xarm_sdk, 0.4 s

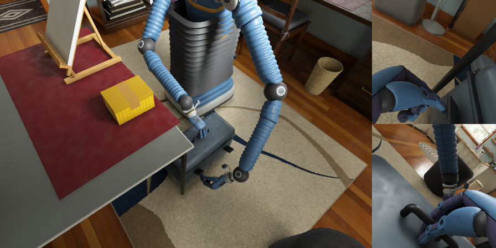R 415 492 351, -2 18 -98, -7 98 18, 2, tips 14 28 145, 22 48 142, 6 43 140, -11 47 140. L 538 678 242, 19 -87 -46, -84 -39 39, 0, tips 18 -41 143, 14 -52 145, 7 -35 81, -9 -31 70. Camera 937 992 1462, -36 -45 -81, -80 60 3
right.set_servo_cartesian([414.9, 492.5, 350.8, 169.7, -0.4, -175.6])
right.set_gripper_position(16)
right.move_thumb(13.7, 28.1, 144.5)
right.move_index(22.1, 47.9, 142.3)
right.move_middle(5.7, 42.5, 140.3)
right.move_ring(-11.2, 46.7, 139.6)
left.set_servo_cartesian([537.7, 678.3, 242.5, 140.0, -53.1, -31.4])
left.set_gripper_position(0)
left.move_thumb(18.0, -40.7, 142.7)
left.move_index(13.8, -51.7, 144.8)
left.move_middle(6.6, -34.7, 80.9)
left.move_ring(-8.8, -31.1, 70.3)

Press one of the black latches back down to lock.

right.set_servo_cartesian([416.9, 491.4, 332.3, 167.8, 0.1, -175.8])
right.set_gripper_position(0)
right.move_thumb(16.8, 52.6, 143.2)
right.move_index(18.8, 30.4, 133.4)
right.move_middle(5.5, 38.4, 137.7)
right.move_ring(-10.4, 38.9, 135.5)
left.set_servo_cartesian([539.6, 643.9, 266.2, 140.4, -53.0, -31.7])
left.move_thumb(16.3, -33.3, 140.8)
left.move_index(14.0, -49.5, 144.1)
left.move_middle(6.5, -34.3, 80.8)
left.move_ring(-8.8, -31.0, 70.3)
